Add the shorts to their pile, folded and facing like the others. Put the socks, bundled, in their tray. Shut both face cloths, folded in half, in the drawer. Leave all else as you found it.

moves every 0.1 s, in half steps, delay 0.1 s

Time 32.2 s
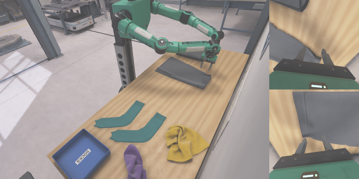C542 R625687496499599511417493556055e532626500 L644687524489599496583507444055e609615608

L494498495 B517481454
B512487467
B505495485
hold
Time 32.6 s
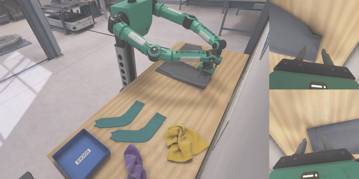C542 R613687473501599512423493564055e521626487 L635687499489599499577507436055e609615587

hold
hold
R497502494500500500500
hold
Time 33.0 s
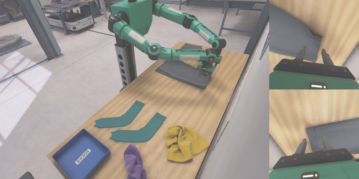C542 R613687474500599511423493564055e522626488 L635687500489599498577507436055e609615587

hold
hold
hold
hold
